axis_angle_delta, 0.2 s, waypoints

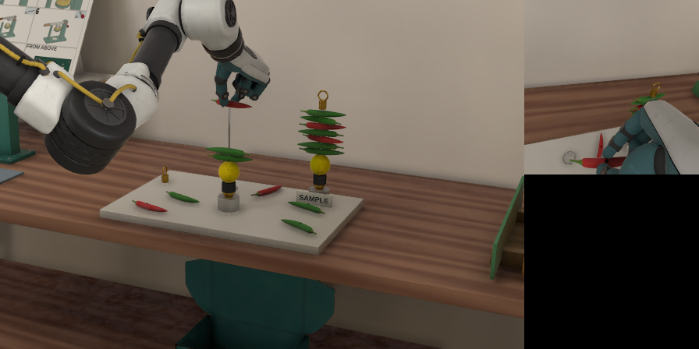R 539 -439 1042, 27 39 -88, 83 -56 0, 1, tips 16 35 124, 16 56 125, 7 45 62, -11 43 56, -22 42 51. Base. Camera -836 -1057 1380, 88 36 -30, 38 -92 2

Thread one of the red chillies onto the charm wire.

position: -0.1 0.1 -0.6; gripper: 0.0; thumb: 0.1 1.0 -0.3; index: 0.2 -0.9 -0.4; middle: 0.0 0.0 0.0; ring: 0.0 0.0 0.0; little: 0.1 0.0 0.0
base: 0.0 0.0 0.0
